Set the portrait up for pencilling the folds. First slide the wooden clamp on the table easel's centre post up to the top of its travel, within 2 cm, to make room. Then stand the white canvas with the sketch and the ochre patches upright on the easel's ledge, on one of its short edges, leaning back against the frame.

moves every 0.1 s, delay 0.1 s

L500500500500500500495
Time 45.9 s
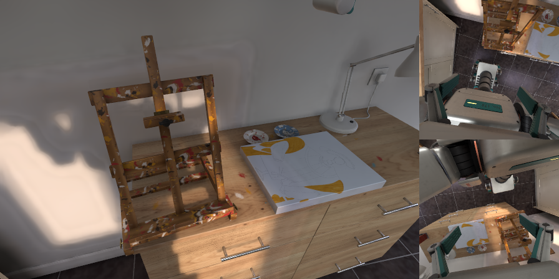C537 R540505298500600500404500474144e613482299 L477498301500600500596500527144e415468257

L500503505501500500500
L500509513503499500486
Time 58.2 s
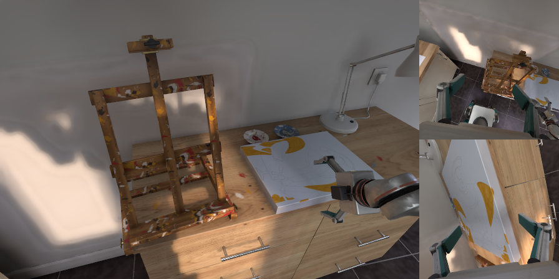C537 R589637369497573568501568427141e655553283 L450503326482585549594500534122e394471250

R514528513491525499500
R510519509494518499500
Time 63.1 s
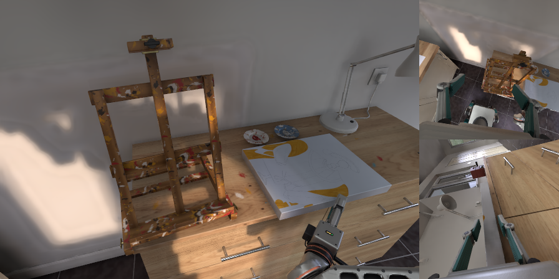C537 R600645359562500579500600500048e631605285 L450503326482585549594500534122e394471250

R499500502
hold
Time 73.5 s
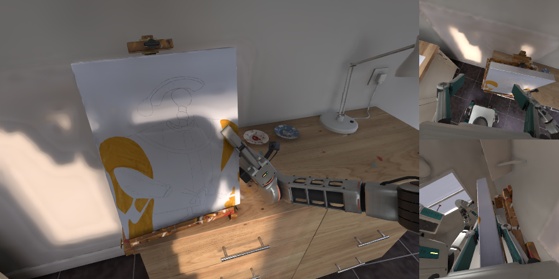C537 R511578363441419498462525589036e609593319 L450503326482585549594500534122e394471250

hold
hold
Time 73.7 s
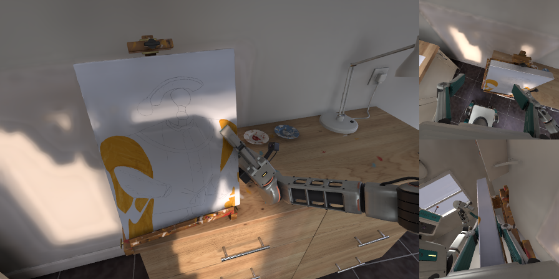C537 R510579364441420500462528588036e609594319 L450503326482585549594500534122e394471250

R499499500
hold
hold
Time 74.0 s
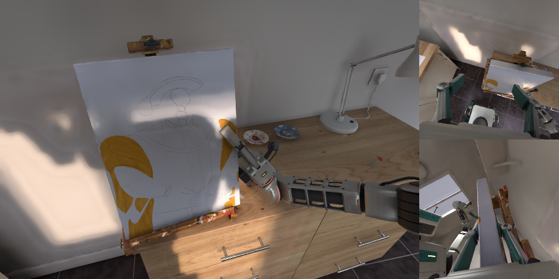C537 R510579364440420500462528588036e609594319 L450503326482585549594500534122e394471250

R500500500500500500512
hold
R501500500500500501500
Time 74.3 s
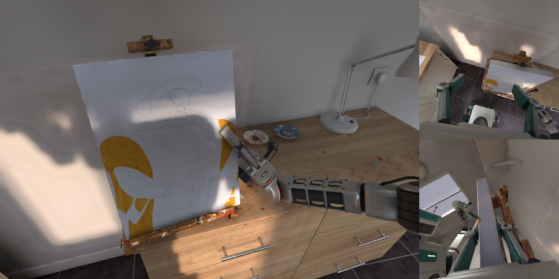C537 R510579364440420500462528588042e609593319 L450503326482585549594500534122e394471250

hold
R500501500
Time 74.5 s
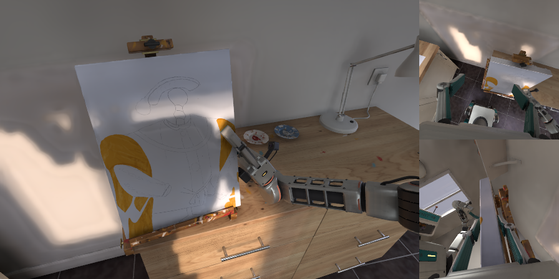C537 R510579364440420500462528588048e609593319 L450503326482585549594500534122e394471250

hold
R503501502
R509500505
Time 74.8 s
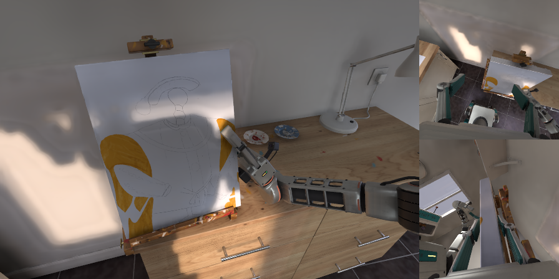C537 R510579364440420500462528588048e609593319 L450503326482585549594500534122e394472250

R516500508
R520499510
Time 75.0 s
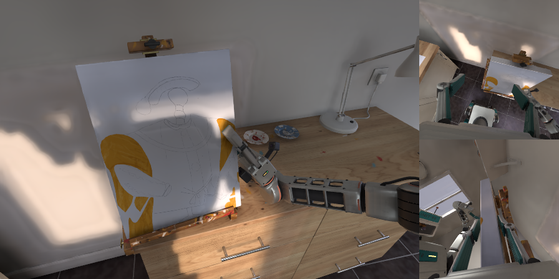C537 R512579365440420500462528588049e609594319 L450503326482585549594500534122e394471250

R517499511
R509499511
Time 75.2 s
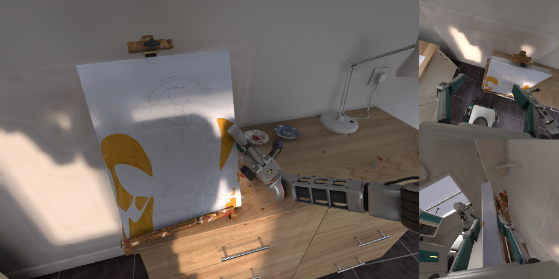C537 R515579367441420500462528588049e611593318 L450503326482585549594500534122e394471250

R502501513
R497501516
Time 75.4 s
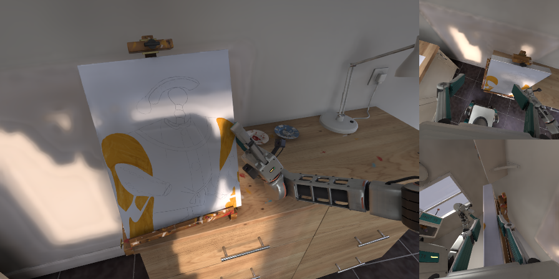C537 R516579369441420500462528588048e610593319 L450503326482585549594500534122e394471250

R499502516
R504501514
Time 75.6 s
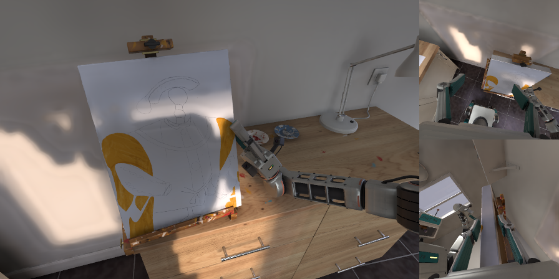C537 R516579372441419500462528588048e608594319 L450503326482585549594500534122e394471250

R514500512500500500514
R527497512
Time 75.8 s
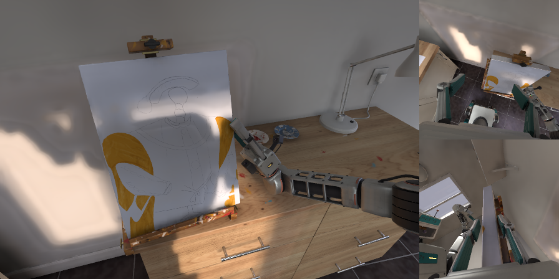C537 R517579374441419500462528588048e607594320 L450503326482585549594500534122e394471250

R540494514500500500536
R553490515
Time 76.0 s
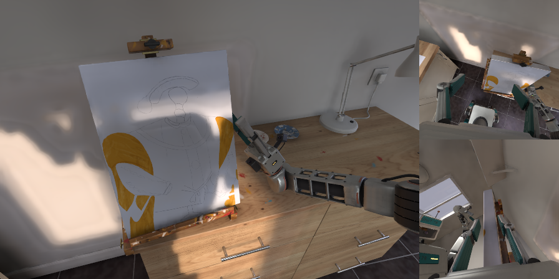C537 R523578376441419500462528588048e609593319 L450503326482585549594500534122e394471250

R560486514500500500540
R562482511500500500540
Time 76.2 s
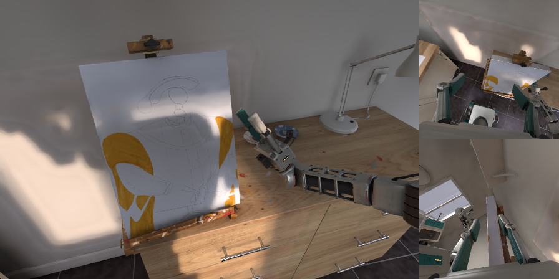C537 R532576379441420500462528588074e614591317 L450503326482585549594500534122e394471250

R555483507500500500526e528483490
R541486504e521486493
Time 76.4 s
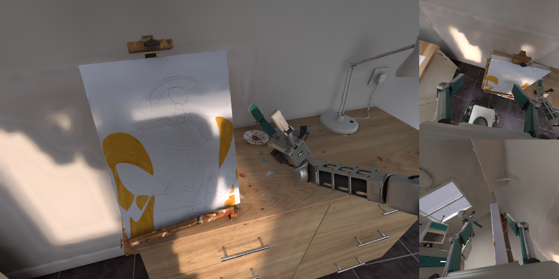C537 R542574380440420500462528588100e619588316 L450503326482585549594500534122e394472250

R526491502
R513495501
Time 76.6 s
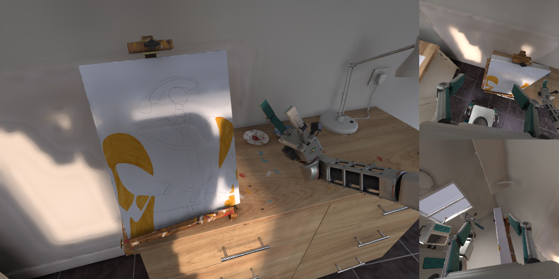C537 R547572381440420500462528588100e622586315 L450503326482585549594500534122e394472250

hold
hold
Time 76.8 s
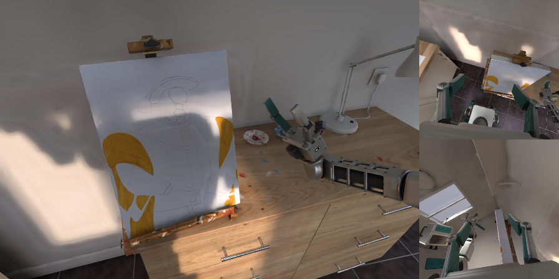C537 R549571381440420500462528588100e623585314 L450503326482585549594500534122e394472250

hold
hold
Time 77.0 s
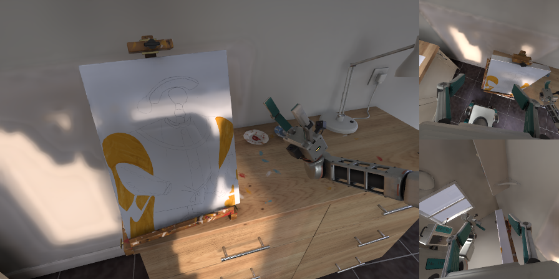C537 R549571381440420500462528588100e623586314 L450503326482585549594500534122e394471250

hold
R500500500
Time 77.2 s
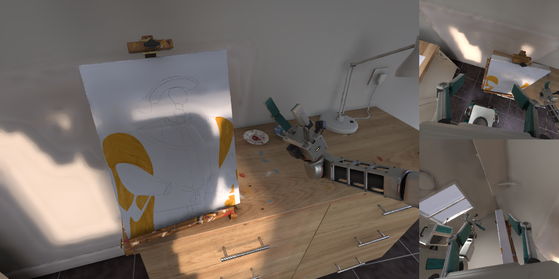C537 R549571381441420500462528588100e623586314 L450503326482585549594500534122e394471250

hold
hold
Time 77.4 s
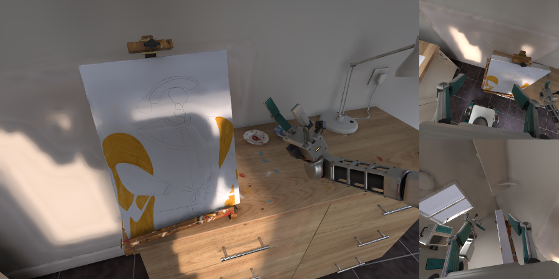C537 R549571381441420500462528588100e623586314 L450503326482585549594500534122e394471250

hold
hold
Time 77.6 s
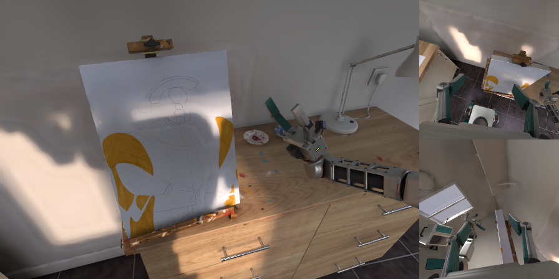C537 R549571381441420500462528588100e623586314 L450503326482585549594500534122e394471250

done
